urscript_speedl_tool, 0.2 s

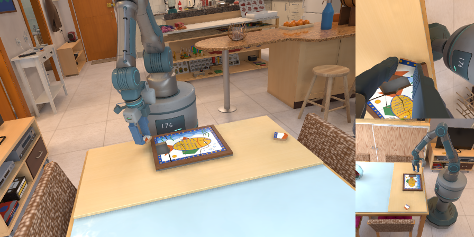R -182 481 888, 7 98 20, 35 -22 91, 39. Base. Camera 1295, -5 43 90, 99 11 0

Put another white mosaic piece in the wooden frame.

speedl(in_tool([-0.144, -0.012, 0.016, 0.00, 0.31, -1.54]), a=5)
rq_move(157)
set_base([0.000, 0.000, 0.00])
